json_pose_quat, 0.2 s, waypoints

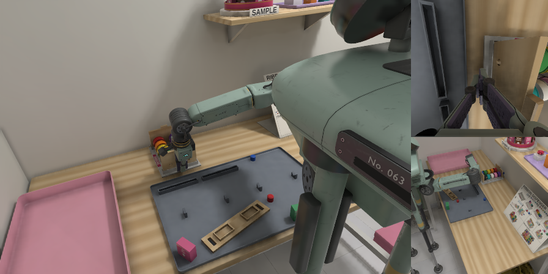R 697 264 36, 28 2 -96, 96 9 28, 0. Base. Camera -148 392 668, 83 -23 -51, -30 -95 -7
{"arm": {"position": [0.697, 0.264, 0.036], "rotation": [0.095, 0.667, 0.732, 0.102], "gripper": 0.000}, "base": [0.000, 0.000, 0.000]}

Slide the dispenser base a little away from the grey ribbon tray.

{"arm": {"position": [0.700, 0.263, 0.034]}, "base": [0.000, 0.000, 0.001]}
